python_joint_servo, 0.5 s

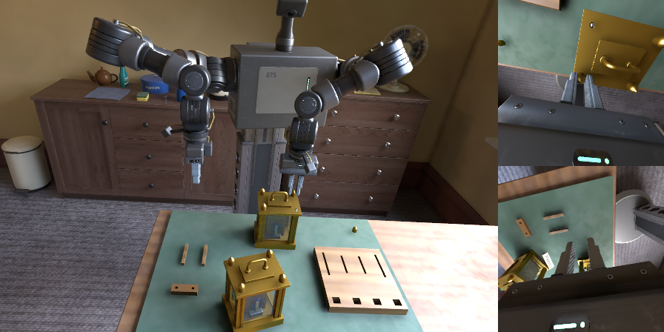R joints 127 53 -126 137 -71 11 89, 380 -340 238, 0 0 -100, -99 17 0, 23. L joints 113 -9 -117 108 -55 13 12, 403 -32 179, 0 0 -100, -24 -97 0, 15. Torso joints 750. Base. Camera 1220 -407 765, -84 22 -50, 22 97 7
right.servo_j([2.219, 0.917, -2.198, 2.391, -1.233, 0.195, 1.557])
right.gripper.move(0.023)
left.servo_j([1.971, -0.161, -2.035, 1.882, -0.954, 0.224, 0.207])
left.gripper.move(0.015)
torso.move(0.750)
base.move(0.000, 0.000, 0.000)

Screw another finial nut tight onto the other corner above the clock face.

left.servo_j([2.051, -0.200, -2.128, 1.891, -0.816, 0.263, -0.908])
left.gripper.move(0.001)
